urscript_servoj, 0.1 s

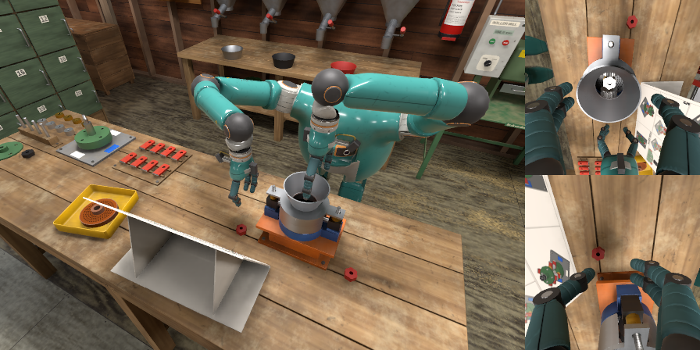R joints 127 68 -82 97 107 -92 -123, 525 -181 138, -1 0 -100, -100 0 1, 49, tips 0 -34 145, 12 33 147, -12 33 146. L joints 151 45 -92 79 -56 96 64, 500 21 265, 2 1 -100, 100 -1 2, 112, tips 0 65 146, 12 -64 147, -12 -64 147. Torso joints 372. Base. Camera 1025 134 726, -68 -34 -66, -44 90 -1
servoj([2.2116, 1.1867, -1.4336, 1.6945, 1.8747, -1.6124, -2.1501]) # right
rq_move(155) # right
set_thumb([0.000, -0.034, 0.145]) # right
set_index([0.012, 0.033, 0.147]) # right
set_middle([-0.012, 0.033, 0.146]) # right
servoj([2.6340, 0.7901, -1.5980, 1.3703, -0.9792, 1.6746, 1.1125]) # left
rq_move(29) # left
set_thumb([0.000, 0.065, 0.146]) # left
set_index([0.012, -0.064, 0.147]) # left
set_middle([-0.012, -0.064, 0.147]) # left
set_torso([0.372])
set_base([0.000, 0.000, 0.0000])

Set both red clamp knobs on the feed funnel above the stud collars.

servoj([2.1969, 1.1631, -1.4365, 1.6552, 1.8590, -1.6048, -2.1703]) # right
rq_move(154) # right
set_index([0.012, 0.034, 0.147]) # right
servoj([2.6130, 0.9019, -1.6019, 1.4250, -0.9992, 1.6977, 1.0641]) # left
rq_move(59) # left
set_thumb([0.000, 0.058, 0.146]) # left
set_index([0.012, -0.053, 0.147]) # left
set_middle([-0.012, -0.053, 0.147]) # left
set_base([0.000, 0.000, 0.0003])
